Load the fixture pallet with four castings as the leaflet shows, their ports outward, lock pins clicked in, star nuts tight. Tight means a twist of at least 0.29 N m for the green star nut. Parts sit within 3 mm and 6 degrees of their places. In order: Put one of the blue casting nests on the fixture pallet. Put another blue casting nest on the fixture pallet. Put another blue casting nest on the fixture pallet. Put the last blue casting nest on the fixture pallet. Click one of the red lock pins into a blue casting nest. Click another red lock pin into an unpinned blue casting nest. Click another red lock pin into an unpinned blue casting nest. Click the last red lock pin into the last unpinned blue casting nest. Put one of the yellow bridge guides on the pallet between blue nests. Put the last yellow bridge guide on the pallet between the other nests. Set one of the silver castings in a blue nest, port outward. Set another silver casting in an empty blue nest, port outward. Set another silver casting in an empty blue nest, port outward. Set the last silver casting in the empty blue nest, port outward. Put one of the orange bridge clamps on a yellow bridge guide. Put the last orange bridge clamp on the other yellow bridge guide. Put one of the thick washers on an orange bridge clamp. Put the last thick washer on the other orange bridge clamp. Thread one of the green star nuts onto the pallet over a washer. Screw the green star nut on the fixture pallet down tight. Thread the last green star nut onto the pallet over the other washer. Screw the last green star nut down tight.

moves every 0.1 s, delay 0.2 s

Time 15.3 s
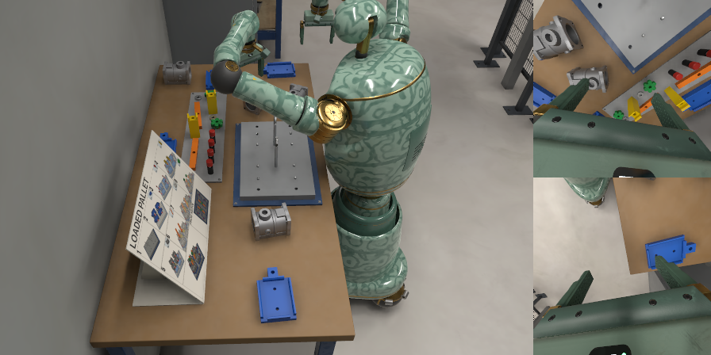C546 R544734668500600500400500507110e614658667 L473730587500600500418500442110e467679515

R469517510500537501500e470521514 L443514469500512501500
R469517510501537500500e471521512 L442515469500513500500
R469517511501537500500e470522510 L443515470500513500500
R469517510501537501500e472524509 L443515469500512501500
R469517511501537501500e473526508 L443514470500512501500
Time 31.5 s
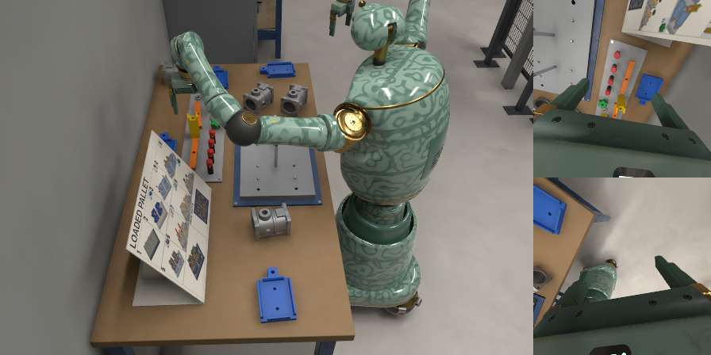C546 R575731694500600500566500575110e641673664 L442714527500600500400500492110e482685472

hold
hold
B500501505
B500501515
B499502526
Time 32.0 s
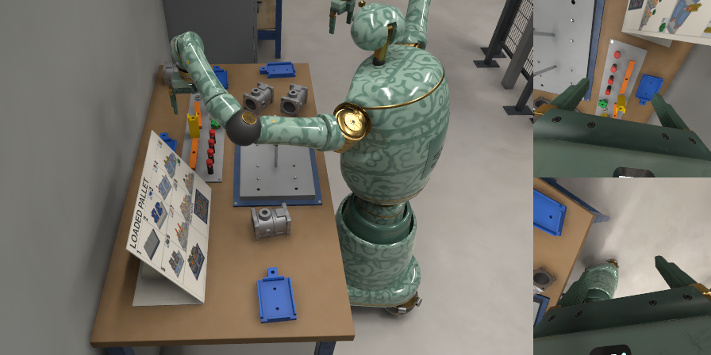C546 R575729694500600500568500573110e641672664 L442714527500600500400500492110e482685472

B499503536
B499504546
B499504555
B499505563
B498505570
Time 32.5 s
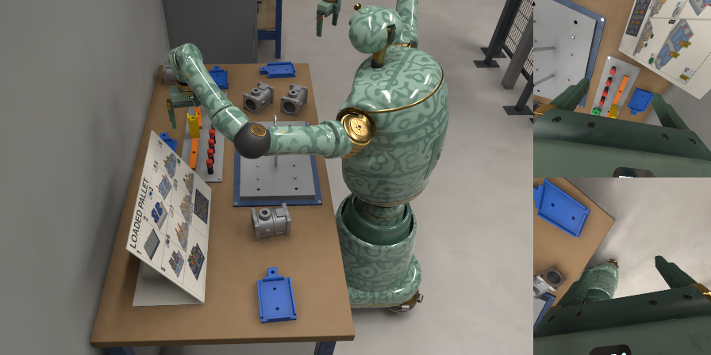C546 R557730688500600500559500580110e626672665 L443714507500600500402500481110e489685457

B498505573
B498506577
B498506579
B499506578
B499506577
